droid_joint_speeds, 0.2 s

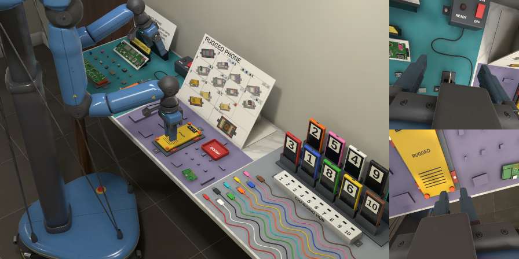R joints 1 -7 112 0 -105 -21, 388 -224 889, 0 -1 -100, 34 -94 1, 22. L joints 9 -14 130 0 -96 18, 402 266 968, 33 5 -94, 44 -89 11, 94. Torso joints 768. Base. Camera 189 -1775 2235, 14 75 -65, 98 -18 0

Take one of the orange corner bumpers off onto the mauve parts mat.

[-0.66, -0.24, 0.18, 0.00, 0.08, 0.34, 0.76, 0.04, -0.02, 0.02, 0.00, 0.00, -0.03, 0.00, 0.000, 0.000, 0.000, 0.00]
